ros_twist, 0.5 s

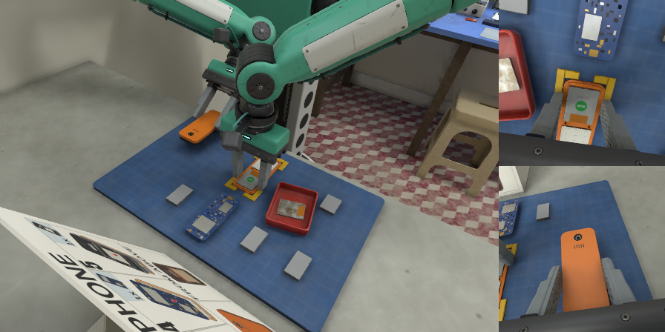R 458 125 54, 81 4 -58, 5 -100 -1, 47. L 514 277 23, 3 1 -100, 5 -100 -1, 45. Camera 895 525 468, -61 -40 -68, -59 80 6

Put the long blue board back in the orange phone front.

right_twist: {linear: {x: 0.000, y: 0.000, z: 0.000}, angular: {x: 0.00, y: 0.00, z: 0.00}}
right_gripper: {position: 0.037}
left_twist: {linear: {x: 0.058, y: 0.004, z: 0.053}, angular: {x: 0.01, y: -0.27, z: 0.00}}
left_gripper: {position: 0.052}
